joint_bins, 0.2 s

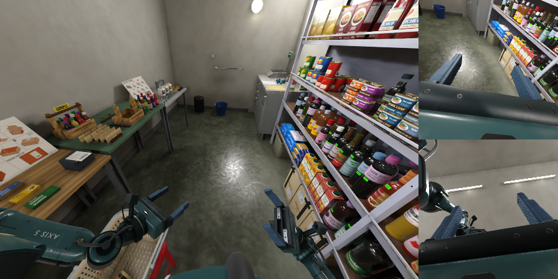R joints -1 24 -24 86 -14 81 -122, 357 -116 1046, 12 65 75, 99 -17 -1, 100. L joints 62 73 -122 137 -56 -54 -65, 370 182 998, 87 -41 -26, -42 -91 1, 91. Torso joints 493. Base. Head 10 35. Camera 116 15 1438, 81 14 -57, 17 -98 0

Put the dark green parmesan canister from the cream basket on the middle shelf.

128 128 128 128 128 128 128 232 127 129 125 123 118 134 121 211 128 128 128 128 128 128
